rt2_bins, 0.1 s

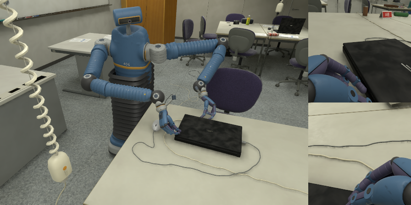R 632 565 790, -9 74 -66, 96 -11 -25, 0, tips 15 32 144, 18 49 141, 1 36 83, -9 32 71. L 409 697 774, 74 -7 -67, -10 -99 0, 20, tips 16 -16 144, 15 -67 142, 6 -35 80, -9 -31 70. Camera 1554 718 1525, -82 -27 -51, -32 95 1

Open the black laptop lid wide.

0 128 128 128 128 128 128 237 128 128 128 128 128 128 128 128 128 128 128 128 130 128 128 129 128 128 210 128 128 128 128 128 128 128 128 128 128 128 128
